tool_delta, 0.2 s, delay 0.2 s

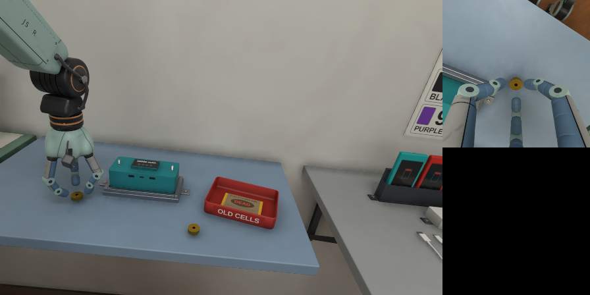R -289 389 518, -1 100 0, -100 -1 8, 36, tips 0 -29 147, 21 12 146, -21 12 146. Camera 1275, 5 44 90, 99 -12 0

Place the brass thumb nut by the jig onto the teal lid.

R500501509500500500499t500503500i502501500m499501500
